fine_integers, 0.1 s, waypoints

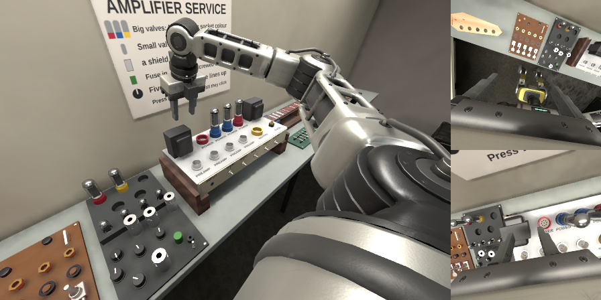R 523 -343 260, 28 -3 -96, -10 -100 0, 48. L 374 155 578, 0 0 -100, 0 -100 0, 110. Base. Head -48 38. Camera 98 -64 497, 53 -59 -61, -74 -67 0
52290,-34331,25961,30897,-1528,4399,4758,37356,15479,57783,31398,40,33,11000,0,0,0,-8368,6613

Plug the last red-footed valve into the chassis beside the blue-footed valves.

53607,-29088,24757,30979,-1525,4203,4759,37333,15479,57786,31394,37,35,11000,-29,11,-1,-8247,6580
